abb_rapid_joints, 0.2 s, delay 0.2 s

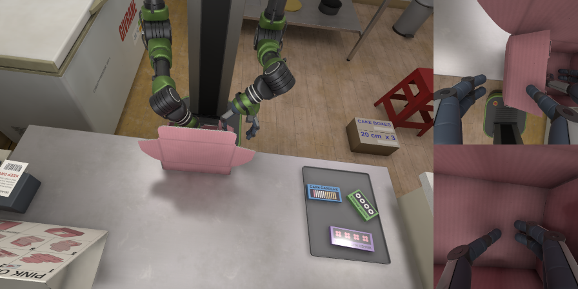R joints -16 6 92 35 -86 88, 516 -45 799, 22 -2 -98, 23 -97 8, 21, tips 0 -16 143, 12 22 147, -12 22 145. L joints 0 -4 117 45 -94 97, 487 133 905, 28 -8 -96, 2 -100 9, 67, tips 0 43 145, 12 -41 147, -12 -41 147. Torso joints 644. Base. Camera 984 46 1624, -52 2 -85, -9 99 8
T_ROB_R: MoveAbsJ [-15.6,5.7,91.6,35.5,-85.6,88.5], vmax, fine, tool0;
T_ROB_R: g_MoveTo 20.8;
T_ROB_R: Set_thumb [0.0,-15.7,142.9];
T_ROB_R: Set_index [11.5,22.3,146.7];
T_ROB_R: Set_middle [-11.5,22.0,145.0];
T_ROB_L: MoveAbsJ [0.2,-3.7,117.3,44.8,-93.8,96.7], vmax, fine, tool0;
T_ROB_L: g_MoveTo 66.9;
T_ROB_L: Set_thumb [0.0,43.2,145.1];
T_ROB_L: Set_index [11.5,-40.7,146.7];
T_ROB_L: Set_middle [-11.5,-40.7,146.7];
Set_torso [643.7];
Set_base [0.0,0.0,0.0];

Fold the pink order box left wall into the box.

T_ROB_R: MoveAbsJ [-15.4,5.6,90.3,35.9,-84.7,87.6], vmax, fine, tool0;
T_ROB_R: g_MoveTo 28.4;
T_ROB_R: Set_thumb [0.0,-22.4,145.1];
T_ROB_R: Set_index [11.5,22.4,146.7];
T_ROB_R: Set_middle [-11.5,22.6,146.8];
T_ROB_L: MoveAbsJ [-7.4,1.2,105.7,37.6,-90.1,102.7], vmax, fine, tool0;
T_ROB_L: g_MoveTo 57.6;
T_ROB_L: Set_thumb [0.0,35.9,145.3];
T_ROB_L: Set_index [11.5,-35.7,146.7];
T_ROB_L: Set_middle [-11.5,-35.8,146.7];
